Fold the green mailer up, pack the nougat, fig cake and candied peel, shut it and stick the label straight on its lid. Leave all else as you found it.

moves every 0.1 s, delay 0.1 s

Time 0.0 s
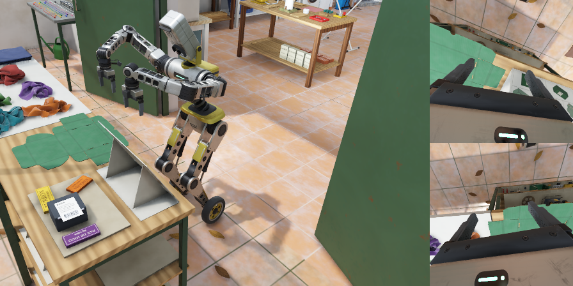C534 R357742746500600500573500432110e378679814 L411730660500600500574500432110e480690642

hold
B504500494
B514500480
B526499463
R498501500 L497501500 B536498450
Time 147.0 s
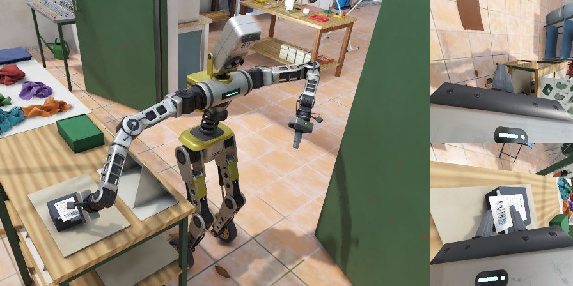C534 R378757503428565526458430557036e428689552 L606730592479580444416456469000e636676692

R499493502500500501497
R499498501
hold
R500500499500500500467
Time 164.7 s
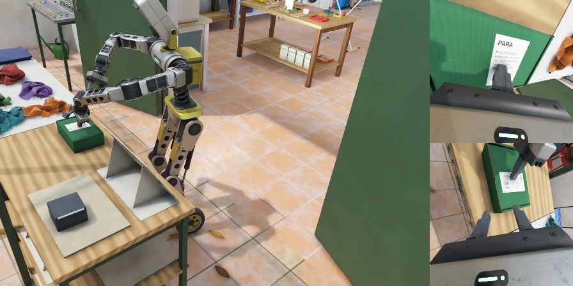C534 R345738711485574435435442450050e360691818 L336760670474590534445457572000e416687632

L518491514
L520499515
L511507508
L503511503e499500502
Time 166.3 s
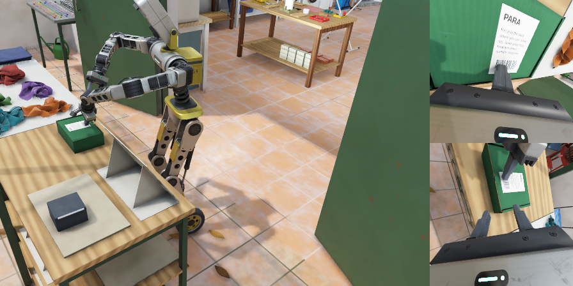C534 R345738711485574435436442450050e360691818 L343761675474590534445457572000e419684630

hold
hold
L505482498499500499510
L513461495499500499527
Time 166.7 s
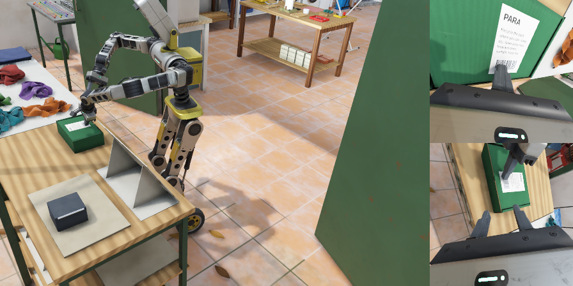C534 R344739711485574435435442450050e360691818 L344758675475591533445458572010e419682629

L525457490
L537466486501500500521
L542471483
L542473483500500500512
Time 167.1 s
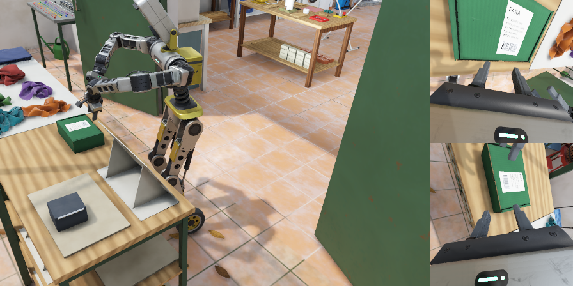C534 R344738711485574435436442450050e360691818 L358742669474590534445457571048e434671619

L535477487
L526483491
R500500500 L514492495
L504498498
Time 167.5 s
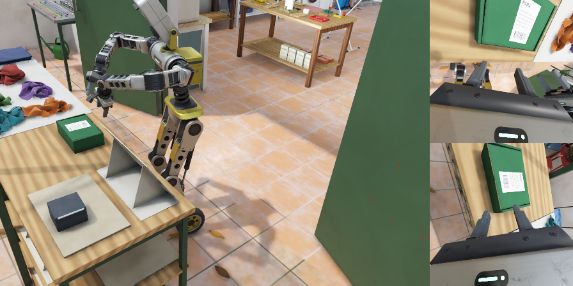C534 R345738711485574435435442450050e360691818 L370734665473590533445457572060e446667613

hold
hold
hold
hold
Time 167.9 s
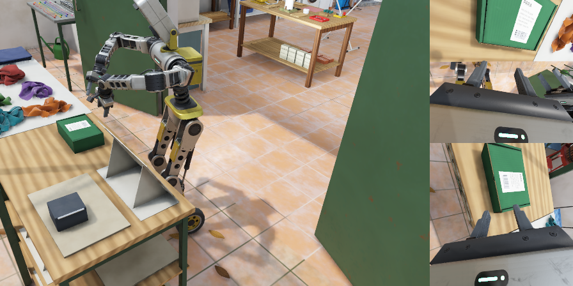C534 R345738711485574435435442450050e360691818 L370734665474591533445457572060e446667613

hold
hold
hold
hold
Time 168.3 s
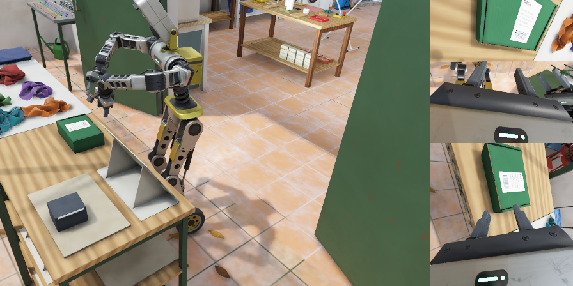C534 R345738711485574435436442450050e360691818 L370734665474591533445458572060e446667613

hold
hold
hold
hold
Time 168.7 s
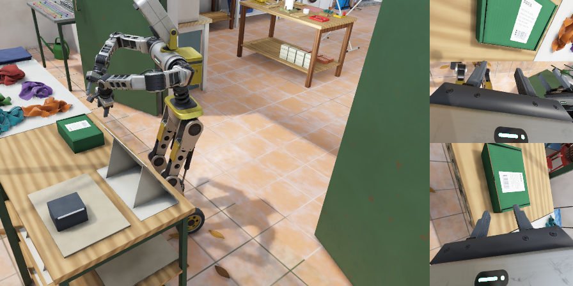C534 R345738711485574435436442450050e360691818 L370734665474591533445458572060e446667613

done
